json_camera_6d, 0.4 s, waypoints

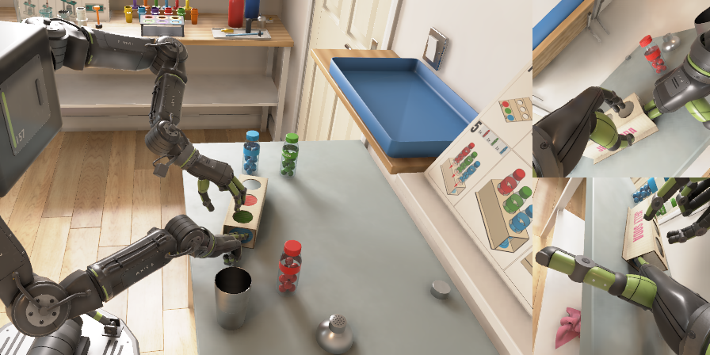R -99 228 1186, 20 85 48, 41 -52 75, 96, tips 123 4 33, 29 151 86, 6 160 93, -10 38 59, -27 36 54. L -104 69 1215, 18 82 54, -97 8 21, 52, tips 15 -13 125, 24 -80 125, 7 -80 125, -10 -40 66, -21 -39 59. Base. Camera 1610, 9 -82 -57
{"right": {"position": [-0.099, 0.228, 1.186], "rotation": [-0.891, -0.043, 0.452, 0.407, -0.517, 0.753], "gripper": 0.096, "thumb": [0.123, 0.004, 0.033], "index": [0.029, 0.151, 0.086], "middle": [0.006, 0.160, 0.093], "ring": [-0.010, 0.038, 0.059], "little": [-0.027, 0.036, 0.054]}, "left": {"position": [-0.104, 0.069, 1.215], "rotation": [-0.129, 0.560, -0.818, -0.975, 0.080, 0.208], "gripper": 0.052, "thumb": [0.015, -0.013, 0.125], "index": [0.024, -0.080, 0.125], "middle": [0.007, -0.080, 0.125], "ring": [-0.010, -0.040, 0.066], "little": [-0.021, -0.039, 0.059]}, "base": [0.000, 0.000, 0.000]}

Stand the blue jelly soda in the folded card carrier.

{"right": {"position": [-0.107, 0.245, 1.192], "rotation": [-0.908, -0.033, 0.418, 0.390, -0.428, 0.815], "gripper": 0.096, "thumb": [0.122, 0.004, 0.033], "index": [0.030, 0.141, 0.099], "middle": [0.005, 0.150, 0.106], "ring": [-0.010, 0.038, 0.059], "little": [-0.027, 0.036, 0.054]}, "left": {"position": [-0.101, 0.069, 1.216], "rotation": [-0.131, 0.559, -0.819, -0.976, 0.070, 0.204], "gripper": 0.052, "thumb": [0.015, -0.013, 0.125], "index": [0.024, -0.081, 0.126], "middle": [0.007, -0.080, 0.125], "ring": [-0.010, -0.040, 0.066], "little": [-0.022, -0.039, 0.058]}, "base": [0.000, 0.000, 0.000]}
